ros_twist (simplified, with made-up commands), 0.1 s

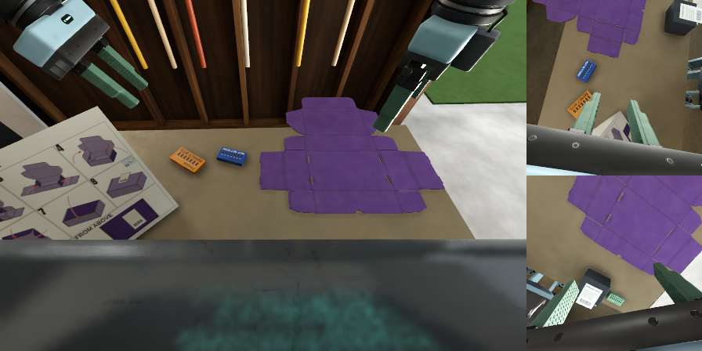R 404 -223 1188, 0 1 -100, 71 -70 -1, 110. L 444 224 1188, 1 -49 -87, -100 0 -1, 40. Base. Head 0 56. Camera 123 0 1399, 56 0 -83, 0 -100 0

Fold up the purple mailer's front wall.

right_twist: {linear: {x: 0.000, y: 0.000, z: 0.000}, angular: {x: 0.00, y: 0.00, z: 0.00}}
right_gripper: {position: 0.110}
left_twist: {linear: {x: 0.000, y: 0.000, z: 0.000}, angular: {x: 0.00, y: 0.00, z: 0.00}}
left_gripper: {position: 0.040}
cmd_vel: {linear: {x: 0.010, y: -0.157}, angular: {z: 0.00}}
head: {pan: 0.00, tilt: 0.00}
